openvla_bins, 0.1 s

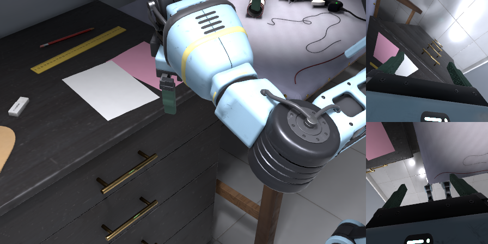R 213 -303 1292, -3 78 62, 68 -44 59, 110. L -8 -73 1008, 2 59 81, -26 78 -57, 110. Camera 780, 2 -78 -62

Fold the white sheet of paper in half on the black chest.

128 128 128 128 128 128 255 116 131 136 132 121 114 255
